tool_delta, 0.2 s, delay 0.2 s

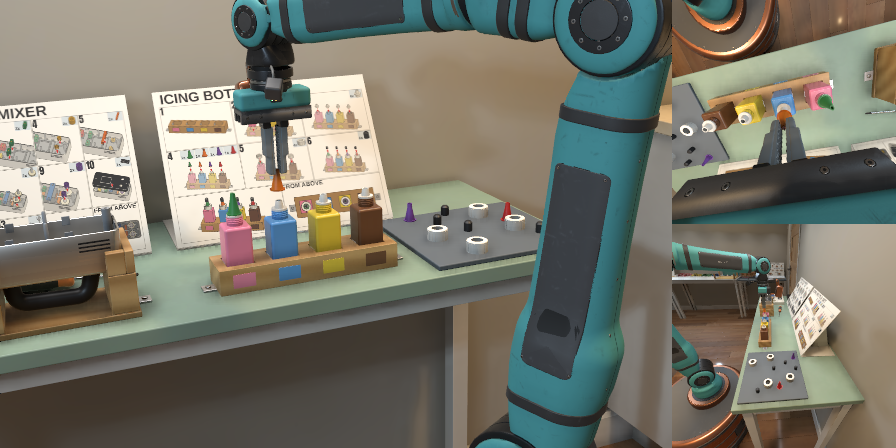R -106 318 1290, 0 100 -1, -94 0 -35, 7. Camera 506, -1 31 95, 100 4 0

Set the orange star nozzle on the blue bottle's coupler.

R499499503500500500493
